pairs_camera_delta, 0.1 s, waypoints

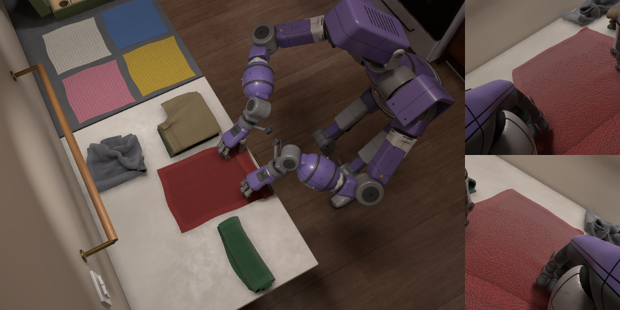R 6 -8 1767, 0 54 84, -89 39 -25, 40, tips 15 19 124, 21 74 125, 4 75 125, -12 75 122. L 74 110 1709, -10 38 92, 89 -38 26, 41, tips 15 -19 124, 21 -74 125, 4 -74 126, -13 -75 122. Base. Camera 2415, 0 -44 -90

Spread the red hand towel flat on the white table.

R: position x=-2 y=+2 z=+0 rotation rx=-1.8 ry=-3.2 rz=+1.5 grip=+1 thumb thumb_x=+0 thumb_y=+0 thumb_z=+0 index index_x=+0 index_y=+1 index_z=+0 middle middle_x=+0 middle_y=+0 middle_z=+0 ring ring_x=+0 ring_y=-1 ring_z=+0 | L: position x=-2 y=+1 z=+0 rotation rx=-1.8 ry=-3.2 rz=+1.6 grip=-1 thumb thumb_x=+0 thumb_y=+1 thumb_z=+0 index index_x=+0 index_y=-1 index_z=+0 middle middle_x=+0 middle_y=+0 middle_z=+0 ring ring_x=+0 ring_y=+0 ring_z=+0 | base forward=+0 left=+0 turn_left=+0.0
